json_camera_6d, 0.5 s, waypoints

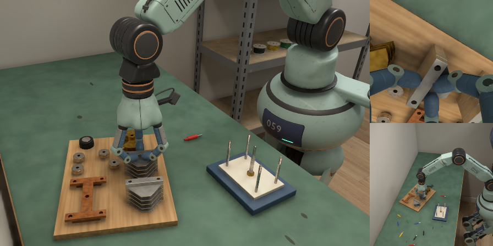R -93 74 727, -2 88 48, 19 47 -86, 16, tips 0 -22 133, 8 6 133, -14 8 132. Base. Camera 497, 3 -86 -52
{"arm": {"position": [-0.093, 0.074, 0.727], "rotation": [0.981, -0.070, 0.181, 0.193, 0.471, -0.861], "gripper": 0.016, "thumb": [0.000, -0.022, 0.133], "index": [0.008, 0.006, 0.133], "middle": [-0.014, 0.008, 0.132]}, "base": [0.000, 0.000, 0.000]}

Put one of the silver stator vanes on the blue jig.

{"arm": {"position": [-0.093, 0.066, 0.722], "rotation": [0.981, -0.071, 0.181, 0.193, 0.471, -0.861], "gripper": 0.000, "thumb": [0.000, -0.016, 0.130], "index": [0.002, 0.001, 0.128], "middle": [-0.009, 0.005, 0.129]}, "base": [0.000, 0.000, 0.000]}
